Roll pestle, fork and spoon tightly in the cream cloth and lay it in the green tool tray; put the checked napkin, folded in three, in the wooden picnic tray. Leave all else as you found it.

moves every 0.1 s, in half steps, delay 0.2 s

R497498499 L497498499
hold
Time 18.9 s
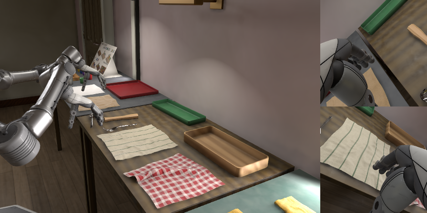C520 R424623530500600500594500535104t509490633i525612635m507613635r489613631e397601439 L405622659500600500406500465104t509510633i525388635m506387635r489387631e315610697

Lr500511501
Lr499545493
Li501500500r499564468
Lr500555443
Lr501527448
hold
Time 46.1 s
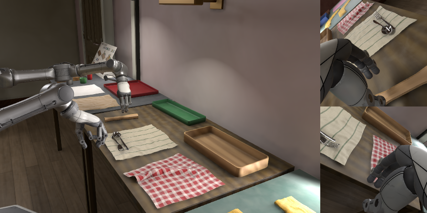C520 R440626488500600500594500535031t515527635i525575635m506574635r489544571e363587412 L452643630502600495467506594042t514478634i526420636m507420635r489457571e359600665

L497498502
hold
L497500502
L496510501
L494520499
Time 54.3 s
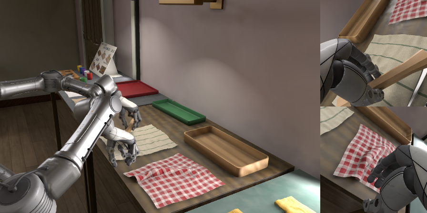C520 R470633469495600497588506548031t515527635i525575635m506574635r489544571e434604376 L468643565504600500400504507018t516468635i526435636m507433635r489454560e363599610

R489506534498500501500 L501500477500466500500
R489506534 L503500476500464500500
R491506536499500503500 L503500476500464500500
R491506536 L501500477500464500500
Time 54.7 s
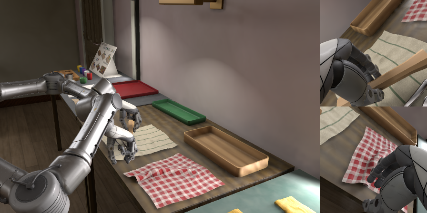C520 R469635477494600496588507548031t515527635i525575635m506574635r489544571e439606383 L470643559505600500403505477018t516468635i526435636m507433635r489454560e368601605

R489506534 L501502477500466500500
R489506534500500500500 L501508480502470499500
R489506534498500501500 L500518483503474501500e524508469
R489506534e516516540 L499530488501484502500e517510479
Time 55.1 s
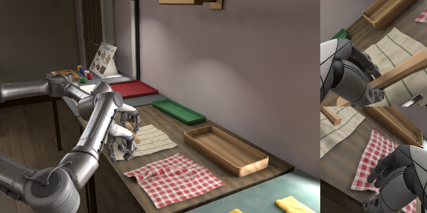C520 R467636484493600496587508548031t515527635i525575635m506574635r489544571e442609390 L470644555505600501410505456018t516468635i526435636m507433635r489454560e374602599

R491506536 L498538494500492500500
R489508534499500503500 L497538499
R492504530 L497528499
R493502522 L497518499
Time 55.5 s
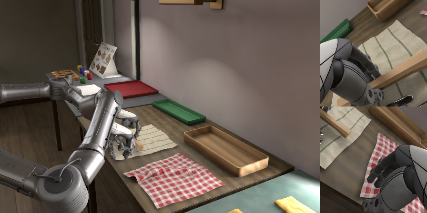C520 R465639492491599495587510548031t515527635i525575635m506574635r489544571e446611398 L471653553504600502414505449018t516468635i526435636m507433635r489454560e376606596

R493502515 L497508499t501490497i499507497m500502499
Lt500497499i500502499m500501500
R497498502 Lt500501500i500499500m500499500
L497498502
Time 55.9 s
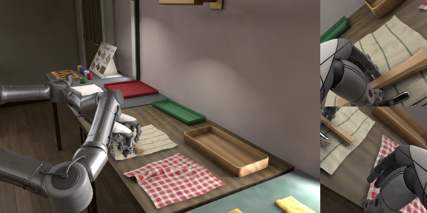C520 R465639494491599495587510548031t515527635i525575635m506574635r489544571e447612402 L471655553504600502414505449019t515468635i526434636m507432635r489454560e376608596

Lt500501500i500499500m500499500
Li500499500m500499500
L497498499t500503500i500497500m500497500
Lt499503500i500494500m500495500r500501503
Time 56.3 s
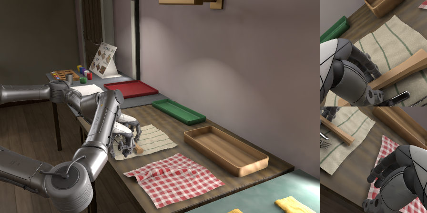C520 R465639494491599495587510548031t515527635i525575635m506574635r489544571e447612402 L471655553504600502414505449022t515470635i526433636m507431635r489454560e376608596

Lt500502500m500497500r500502506
Li500497500r500502508
R497498502 L498496501t500499500r500502507
R496500508 L498488501r500501505
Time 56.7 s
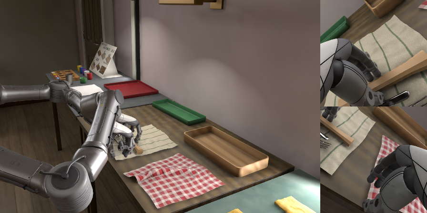C520 R465639494491599495587510548031t515527635i525575635m506574635r489544571e447612402 L471655553504600502414505449029t515472635i526427636m507427635r489456567e376608596

R491502516 L496478501
R485508527 L491464501
R481512540 L485454506498502501500r500500501
R480514545 L464458515498502504500t500502500i500498500m499498500
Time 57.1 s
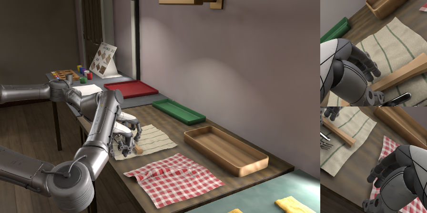C520 R464640498491599495587510548031t515527635i525575635m506574635r489544571e448613405 L470651553504600502414505449028t515471635i526427636m507427635r489457571e376606596

R479516546 L443474523497502507500e467484537
R477516548e508520553 L426486530496502508500e453488547
R477516548 L415496532494504509500e447492554
R477518548 L410506531494504509500
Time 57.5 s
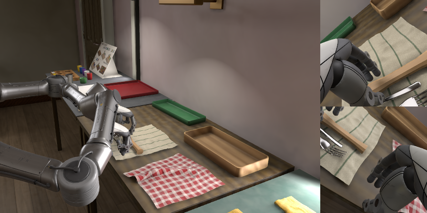C520 R459645509491599495587510548031t515527635i525575635m506574635r489544571e450615415 L457645558500600500413500451032t515473635i526425636m506425635r489457571e369601604

R480514548 L412508527495502511500
R479514544 L414516523495500511500
R481514540 L421520516496500508500
R484510530 L439518510497500507500
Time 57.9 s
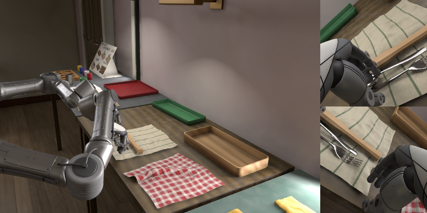C520 R455648519491599495587510548031t515527635i525575635m506574635r489544571e451618425 L439647564494600496412493452032t515473635i526425636m506425635r489457571e356602615

R489506520 L460514506499500506500
R496502508 L480506502
L493502500499500503500
hold
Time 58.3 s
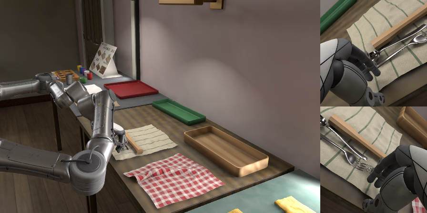C520 R454650523491599495587510548031t515527635i525575635m506574635r489544571e451619430 L431650565492600495413490452032t515473635i526425636m506425635r489457571e350604619

hold
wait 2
L498498497
hold
hold
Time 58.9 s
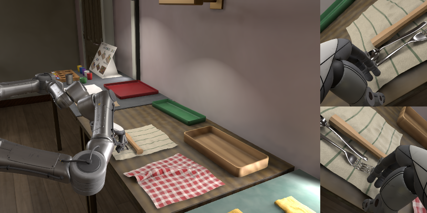C520 R454650523491599495587510548031t515527635i525575635m506574635r489544571e451619430 L431650565491599495413490453032t515473635i526425636m506425635r489457571e350604619

hold
R497508499 L499510498
R497520499500502500500 L502520499
R499526498 L502526499
R499526498 L500524500
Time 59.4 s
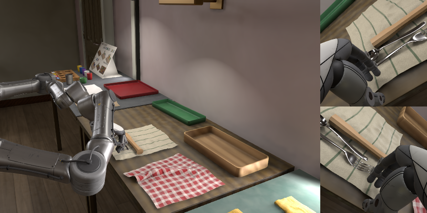C520 R454651522491599495587510547031t515527635i525575635m506574635r489544571e451621430 L432652564491599495413490453032t515473635i526425636m506425635r489457571e351605619

R496516498 L496518498
R492506496 L493508497
R483504490e496512498 L480504492
R473502485e496512498 L468504486
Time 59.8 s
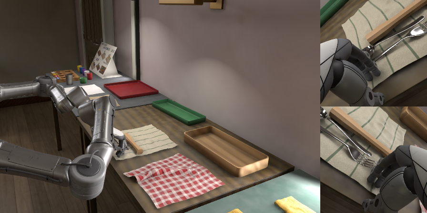C520 R453656522491599495588510547032t515527635i525575635m506574635r489544571e450622429 L432656564491600495413490452032t515473635i526425636m506425635r489457571e350608619

R466502482e497510495 L461504478t500500499i499501499e492500506
R465502481m501501500 L460504477
R469502483 L466504482
R478502489499498498500 L476502487502500499500i500501500
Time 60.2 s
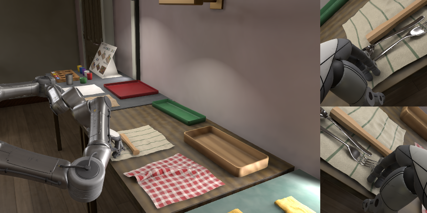C520 R447656519491600496588509547032t515527635i525575635m507574635r489544571e450624427 L425656560492600495413491452032t515473634i525425635m506426635r489457571e349608620

R487498492505500489500 L484498491506500491500
R491494494511500480500 L489496495512500482500i500502500m501499500
R492496496513500474500 L492498496515500473500i500501500
R493500497516500470500 L494502495517500469500
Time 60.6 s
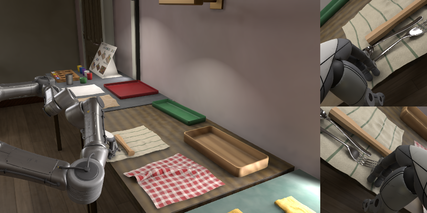C520 R444656517499600500588501547032t515527635i525575635m507575635r489544571e449624425 L422656559499600500412499452032t515473634i525426635m507425635r489457571e348610620

R495506496516500467500m499500500e494520480 L495506496517500469500i500499500
R495508496518500466500 L496508498519500468500
R496510498519500468500 L496510498519500468500m499501500
R491510501517498469500e499502491 L493510497517500469500e495534493
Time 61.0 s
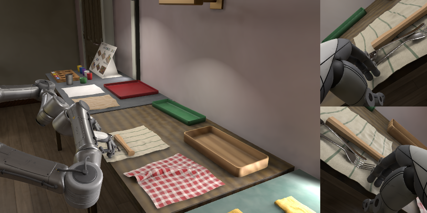C520 R444656517520597510586478546032t515527635i525575635m507575635r489544571e448627421 L422656559520597510415522453032t515473634i525426635m507425635r489457571e346617619

R484508511515496475500e525414526 L496508498513500474500e497524495
R489506505511498480500e543322558 L497506499511500480500
R491508501508500487500e529286602 L496506501509500484500
R498506494506502488500e498286635 L496506498509500484500
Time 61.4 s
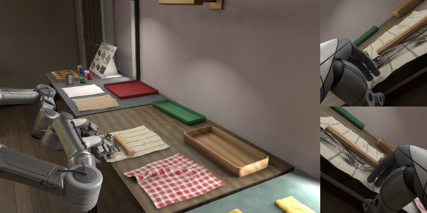C520 R443658519539589522578455544032t515527635i525575635m506575635r489544571e452610426 L422658559539589521422545457032t515473634i525425635m506426635r489457571e346623618

R509504489506504484500e465300668 L500506500510500483500
R515502490506504481500e436346682 L504506502511500480500
R516498499504504485500e443414632 L509504506507500485500
R519496506t500502500m500499500e469464558 L516498509
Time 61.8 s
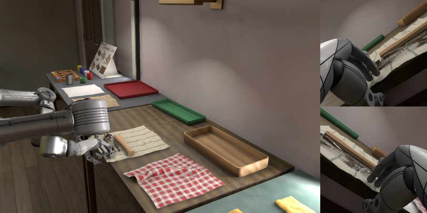C520 R445659518550582529572443539032t515527635i525575635m506575635r489544571e447570459 L423659559550582527428557461032t515473634i525425635m506426635r489457571e346627617

R512494504t501505500i500496500m500496500e493486507 L513492505502500499500t500497500i500503500m500504500
R504490499t501506500i500495500m500495500e498490497 L504486499t501496500i500504500m500505500
R498490497t501506500m500495500 L498488497498500501500
R493494497498500501500t501505500i500495500m500495500 L495494496498500504500t500497500i500504500m500505500
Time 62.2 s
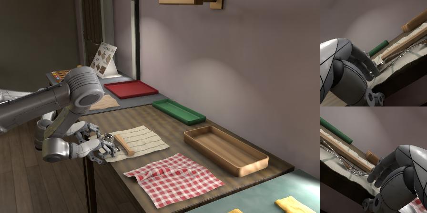C520 R448658519554579529570439538027t515530635i525573635m506573635r489544571e443564465 L426659561554579529431562462029t515472634i525427635m506428635r489457571e346626617

R493498497498500504500t501505500i500495500m500495500 L495498496t500497500i500504500m500505500
R495498496498500504500t501505500i500495500m500495500 L495498496499500503500i500504500m500505500
R495498496498500504500t501505500i500495500m500495500 L495498496498500504500t500497500i500504500m500505500
R493498497t501505500i500495500m500495500 L495498496t500497500i500504500m500505500
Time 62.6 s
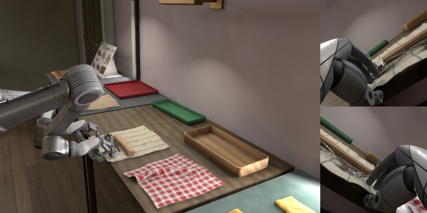C520 R447657519552581528571441538013t516537635i525566635m506566635r489544571e443563464 L425658560552580528430559461018t516468634i525432635m506435635r489457571e346626617

R493498497498500504500t501505500i500495500m500495500 L493498497498500504500t500497500i500504500m500505500
R495500496t501505500i500495500m500495500 L493498497t501497500i500504500m500505500
R495500496499500503500t501505500i500495500m500495500 L495498496499500503500t501497500i500504500m500505500
R495498496499500503500t501505500i500494500m500495500 Lt501497500i500504500m500505500
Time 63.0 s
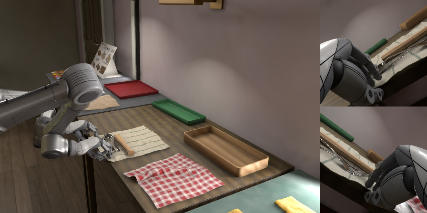C520 R446657519550582527572443539001t517543635i526560636m506560636r489544571e443562464 L423658560550582527428557460010t516464634i525437635m506440635r489457571e346625617

R498498497t501505500i500494500m500494500 L498498497498500501500t501497500i500504500m500506499
Rt501506499i500493498m500494499 Lt501497500i500505500m500506499
R502496499497500502500t501505498i499496498m500497498 L500496500498500504500t500497500i500505500m500504499
R504492502494500509500t502515495i498492497m500493496r500500498 L504492502494500509500t500497501i500505500m500501499
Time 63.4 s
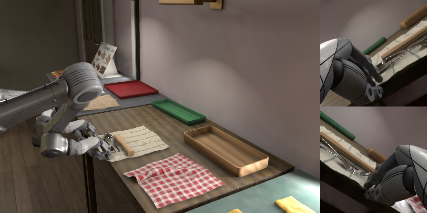C520 R446657518549583527573444539000t517544636i526556636m507557637r489544571e443561463 L423657560549583527427556460002t517461634i526442635m507443636r489457571e346625617

R507484503491500516500t503524491i496490496m499490494r500500497 L507484503491500516500t500497500i500505499
R509476503488500521500t503528489i496488495m499489494r500500497 L509476503489500520500t501496500i500505499
R512472504487500524500t503528489r500500497 L512472506487500524500t501494500e506454508
R512472506488500525500t503528489r500500497 L512474506487500524500e506452508
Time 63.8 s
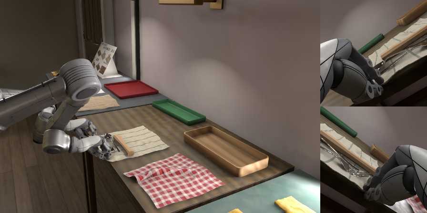C520 R447655519540589521578455543000t517543636i526554636m507554635r489544569e441554457 L424655560540589522422546457000t517459635i526446636m507444636r489457571e346621618

R511476505489500522500t503528489r500500497 L511476505489502520500t501493500e501458509
R508482504491500516500t503528489r500500497 L506482505491500516500t501493499m500502499
R504488502495500511500t503528489r500501497 L501488502494500509500t502486495i497508497m500506497r500500498
Rt503528489r500501497 L500494500498500504500t503478491i496511495m499511495r500500497
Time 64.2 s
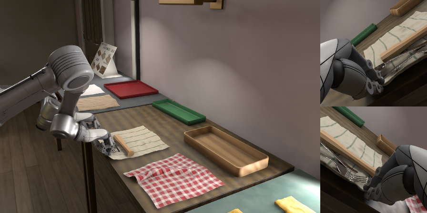C520 R449651520527595514584469545000t517543636i526554636m507553635r489544566e438545450 L426651561527595514416531455000t517457636i527446636m507444636r489457571e347612620

Rt503528489r500501497 Lt503474489i495514494m499512494r500500497
Rt503528489 L499498498t503475490r500500497
Rt503528489r500501498 Lt503476490i494513495r500500497
Rt503528489 Lt503476490r500500497
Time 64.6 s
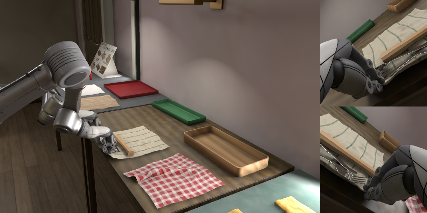C520 R449650520524596513585473546000t517543636i526554636m507553635r489545562e438544448 L426650562524596513416527454000t518455635i528446636m507447635r489457568e347611620

Rt503528489r500502499 Lt503477490r500499497
Rt503528489 Lt503477490r500499497
R499500496t503528489 Lt503477490r500499497
Rt503528489 Lt503477490r500499497
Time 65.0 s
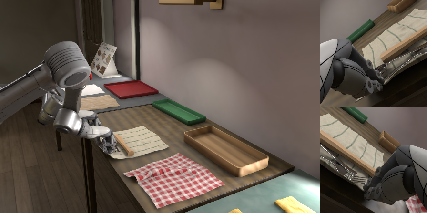C520 R449650520524596513585473546000t517543636i526554636m507553635r489547560e438544448 L426650561524596513416527454000t518454635i527446636m508447635r489456564e347611620

Rt503528489 Lt503477490
R499498498t503528489 Lt503477490r500499498
Rt503528489 Lt503477490r500498499
Rt503528489 Lt503477490
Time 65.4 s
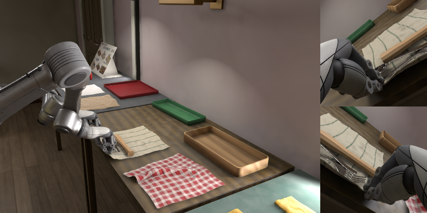C520 R449650520524596513585473546000t517543636i526554636m507553635r489547560e438544448 L426650561524596513416527454000t518454635i527446636m508447635r489455561e347611620

Rt503528489 Lt503477490
Rt503528489 Lt503477490
Rt503528489 Lt503477490
Rt503528489 Lt503477490
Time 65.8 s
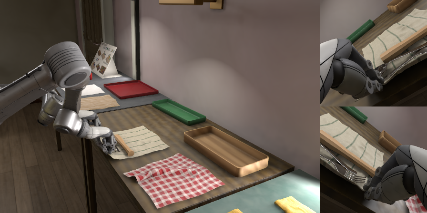C520 R449650520524596513585473546000t517543636i526554636m507553635r489547560e438544448 L426650561524596513416527454000t518454635i527446636m508447634r489453560e347611620

Rt503528489 Lt503477490
Rt503528489 Lt503477490
Rt503528489 Lt503477490
R503496501498500501500t503528489 L504496502t503477490
R511492505498500504500t503528489 L512490506498500504500t503477490
R524484513496500508500t503528489 L524482513495500511500t503477490
R537476518492500513500t503528489 L536476521493500515500t503477490
R545470523490500517500t503528489 L545472527491500516500t503477490
R549470525491500518500t503527489 L549470529490500517500t503477490
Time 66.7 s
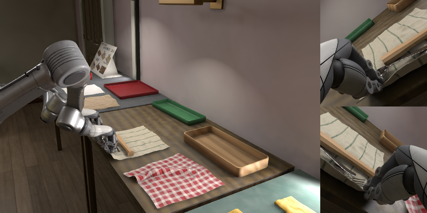C520 R454648522518598509586480546000t517544636i526554636m507554635r489547560e437542447 L431647564518598510414520453000t518454635i527446636m508447634r489453560e348607620

R550476526493498517500t503527489e496494501 L548476528490500517500t503477490e517464493
R550484526491498516500t503527489 L547486526491500516500t503477490
R544498525495500513500t503527489 L541498525494500512500t503477490
R539512522497500509500t503527489 L536512521494500509500t503477490
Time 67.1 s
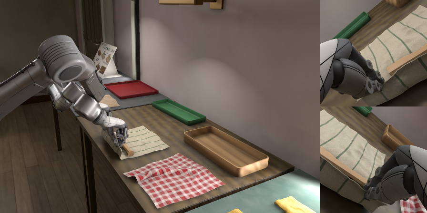C520 R462644527507600503588492548000t517544636i526554636m507553635r489547560e436540447 L440644569506600504413507452000t518454635i527446636m508447634r489453560e352600618

R533520516497500507500t503527489 L531520517496500505500t503477490
R525526512t503527489 L524526513t503477490
R517522507t503527489 L514524510t503477490
R511516505t503527489 L507516507t503477490
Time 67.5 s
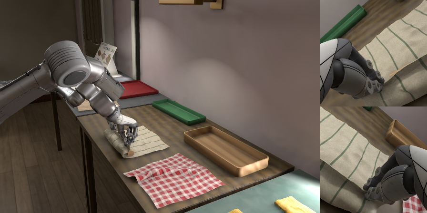C520 R470647531500600499588500547000t517544636i526554636m507553635r489547560e439546449 L448647573500600500412500452000t518454635i527446636m508447634r489453560e355602616

R504508502t503527489 L502508503t503477490
Rt503527489 Lt503477490
Rt503527489 Lt503477490
Rt503527489 Lt503477490
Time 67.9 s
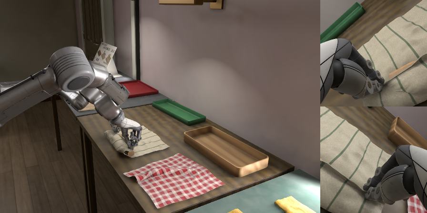C520 R472650533500600500588500547000t517544636i526554636m507553635r489547560e440548451 L450650574500600500412500452000t518454635i526446636m508447634r489453560e355604616

Rt503527489 Lt503477490
R503500501t503527489 L504498502t503477490
R507500503t503527489 L509500506t503477490
R509500503t503527489 L512500506t503477490
R511500505t503527489 L512500506t503477490
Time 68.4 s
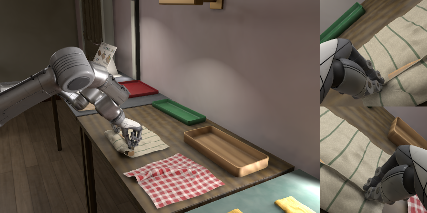C520 R474650533500600500588500548000t517544636i526554636m507553635r489547560e440548451 L451650575500600500412500452000t518454635i527446636m508447634r489453560e355604616

R508500502t503524491i497491496m499493496r500499501 L509498506t502481492i496511495m498507496r500501501
Rt501510495i499502500m499501498r500498505 L504500502t500493497i498502499m499498499r500502505
Rt499496498i500508500m500510500r500498507 Lt499506499i500492500m499490500r500503507
R499500498t499492499i500511500m500512501r500496508 Lt498511500i500489500m500488501r500501506
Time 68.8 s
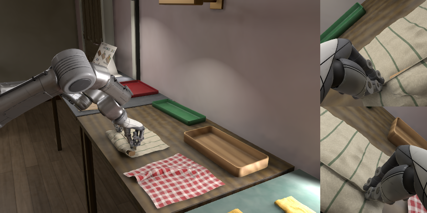C520 R475650534500600500588500548000t517543636i526554636m507554635r489546561e441549451 L453650576500600500412500452000t518454634i527444636m507447634r489454562e356604615

Rt498490499i499507498m500512502r500498507 L497498499t498513500i499487500m500488502r500501506
Rt499493500i500508499m500505501 Lt499508500i499494499m500494501r500501505
Ri500503500 Lt500502500i499499499m500498500
Lm500501500
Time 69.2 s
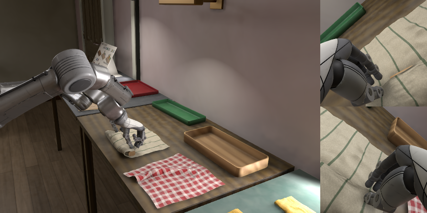C520 R475651534500600500588500548015t516535634i525565635m507567636r489543571e441550451 L453651576500600500412500452017t516466634i526432636m507433635r489457571e356604615

R503496501t500500501m500499500 L503496501i500501500
R511494505 L511496505
R521496512t500501500 L522496511
R531500517 L531500517e518496488
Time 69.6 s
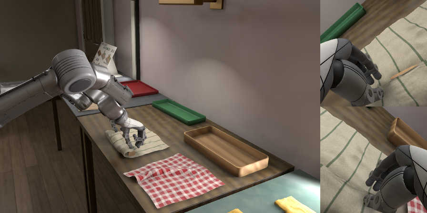C520 R477650535500600500588500548015t516535635i525566635m507566636r489543571e441550451 L455650577500600500412500452014t516465634i525434635m507434635r489457572e357604615

R539502522 L539502522e523496484
R543504524 L543504524t500501500i500499500m500499500e528500481
R548504528t499496500i500504500m500504500e511540526 L547504526t499504500i500496500m500495500
R552502530t499493500i500507500m500508500 L549502529t499508500i500492500m500492500
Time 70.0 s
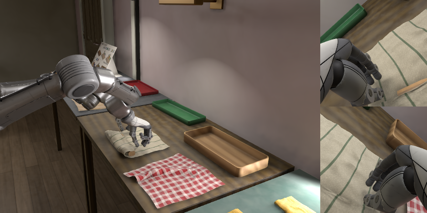C520 R485651539500600499588500548014t516535634i525566635m507566636r489543571e443556454 L463651581500600500412500452015t516465634i525434635m507434635r489457572e361603612

R556500532t499492500i500508500m500509500 L552500530m500492500
R558502531 L555500530502500499500t499505500i500495500
R550500526m500502500 L549498525
R536500521 L535500519
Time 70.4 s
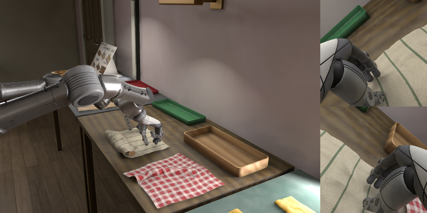C520 R499652547499600499588501548031t515528634i525574635m507575636r489543571e445565460 L476652589499600500412500452031t515473634i525426635m507425635r489457572e367603607

R521498512 L520498511
L506496505
R500496500
hold
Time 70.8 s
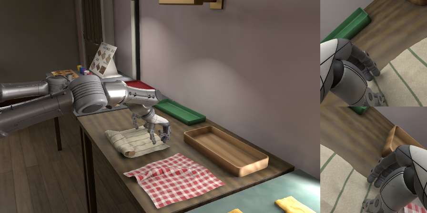C520 R503652549500600499588501548031t515527634i525574635m507575636r489543571e446570462 L480652591500600500412500452032t515473634i525425635m507425635r489457572e370603603

hold
R499504498 L499504498
R499510498 L499510498
R497514499 L499514498
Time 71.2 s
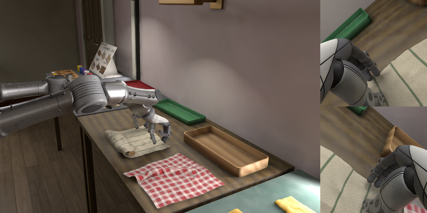C520 R503652549500600500588500548031t515527634i525574635m507575636r489543571e446570463 L480652591500600500412500452032t515473634i525425635m507425635r489457572e370603603

R497516499 L498516497
R497514499 L498516497
R499510498502498499500 L497512499
R499504498
